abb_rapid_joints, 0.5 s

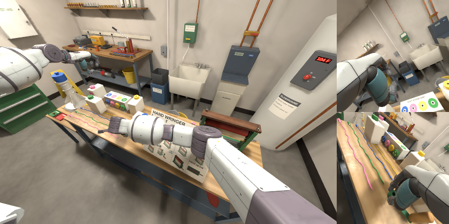R joints 71 -9 -91 77 23 -75 75, 575 395 48, -1 1 -100, 95 31 0, 15, tips 22 40 153, 34 74 154, 9 76 155. L joints 89 75 -73 78 91 -32 -7, 818 633 405, 42 -5 -91, -90 10 -42, 16, tips 24 -33 133, 25 -84 135, 8 -54 93. Torso joints 544. Base. Camera 142 13 727, 71 12 -69, 16 -99 0
T_ROB_R: MoveAbsJ [70.6,-9.2,-90.9,77.1,23.1,-75.4,75.1], vmax, fine, tool0;
T_ROB_R: g_MoveTo 15.1;
T_ROB_R: Set_thumb [22.2,39.7,152.6];
T_ROB_R: Set_index [34.0,74.5,154.4];
T_ROB_R: Set_middle [8.5,75.9,154.6];
T_ROB_L: MoveAbsJ [89.3,74.7,-72.5,78.4,91.4,-32.3,-6.6], vmax, fine, tool0;
T_ROB_L: g_MoveTo 15.7;
T_ROB_L: Set_thumb [24.3,-33.1,133.4];
T_ROB_L: Set_index [25.5,-83.9,135.1];
T_ROB_L: Set_middle [8.5,-54.3,93.0];
Set_torso [543.9];
Set_base [0.0,0.0,0.0];

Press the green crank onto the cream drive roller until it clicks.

T_ROB_R: MoveAbsJ [71.9,-9.2,-90.7,78.2,24.4,-76.8,75.2], vmax, fine, tool0;
T_ROB_R: g_MoveTo 0.3;
T_ROB_R: Set_thumb [25.6,71.8,140.3];
T_ROB_R: Set_index [30.8,57.7,148.4];
T_ROB_R: Set_middle [7.7,58.7,146.3];
T_ROB_L: MoveAbsJ [89.3,74.8,-72.6,78.5,91.4,-32.3,-6.6], vmax, fine, tool0;
T_ROB_L: g_MoveTo 16.1;
T_ROB_L: Set_thumb [24.5,-32.1,133.3];
T_ROB_L: Set_index [25.4,-84.0,135.0];
T_ROB_L: Set_middle [8.5,-54.5,92.7];
Set_base [0.1,-0.1,0.0];
